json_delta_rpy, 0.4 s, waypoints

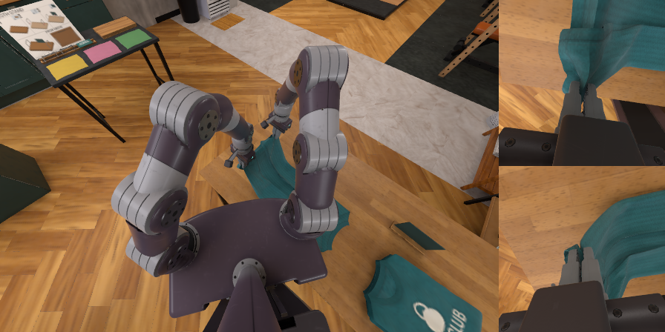R 468 -249 209, 0 0 -100, -84 -55 0, 7. L 347 -62 209, -1 1 -100, -83 -55 0, 8. Base. Camera 5 -15 862, 44 -10 -89, -21 -98 0

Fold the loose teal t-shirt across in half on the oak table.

{"right": {"position": {"x": 1.4, "y": 2.4, "z": -0.3}, "grip": 0.08}, "left": {"position": {"x": 0.9, "y": 1.3, "z": -0.3}}, "base": {"forward": -5.1, "left": -3.5, "turn_left": 0.0}}
